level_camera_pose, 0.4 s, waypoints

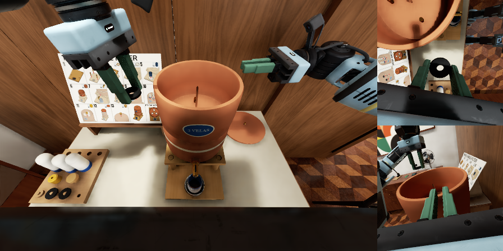R 157 163 338, -100 6 -2, -2 0 100, 11. L -123 160 225, 13 99 -3, -22 0 -97, 39. Base. Head 0 51. Camera 557, 0 78 63, 100 0 0
R539541335400506498498500600011 L469540306513599497478500403039 B500500500 E500500

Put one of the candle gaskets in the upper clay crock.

L498538314514599498476501403028
